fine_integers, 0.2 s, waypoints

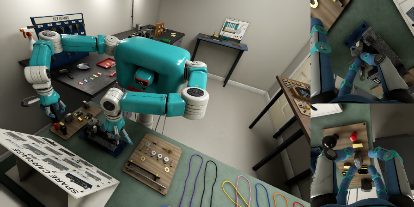R 489 -294 105, 0 1 -100, -81 -58 0, 40, tips 0 -29 124, 23 0 123, 0 24 124, -25 0 124. L 461 52 111, 0 -1 -100, 100 -1 0, 0, tips 0 5 123, 84 0 118, 0 -7 123, -80 0 120. Base. Camera 777 318 661, -73 -24 -64, -41 90 14
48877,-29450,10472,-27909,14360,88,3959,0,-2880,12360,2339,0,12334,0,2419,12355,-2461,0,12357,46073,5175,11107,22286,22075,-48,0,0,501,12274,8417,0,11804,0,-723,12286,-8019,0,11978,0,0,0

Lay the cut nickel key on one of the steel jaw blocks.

48869,-29433,10497,-27909,14360,88,2773,0,-2280,12160,1239,0,11934,0,1219,11955,-1161,0,11957,46074,5172,11113,22286,22075,-48,0,0,-17,11983,8699,0,11587,0,119,11815,-8033,0,11970,-11,0,0
